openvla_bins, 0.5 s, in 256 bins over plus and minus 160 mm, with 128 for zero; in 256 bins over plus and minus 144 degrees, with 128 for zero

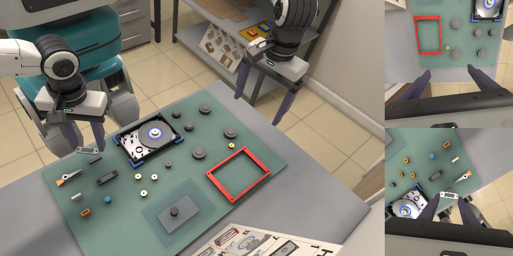R -256 39 664, -9 62 78, -99 -10 -3, 55. L 168 -56 700, -9 62 78, -71 -59 39, 112. Base. Camera 634, 9 -62 -78

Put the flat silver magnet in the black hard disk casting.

142 124 131 126 139 142 86 128 128 128 128 128 128 222 128 128 128
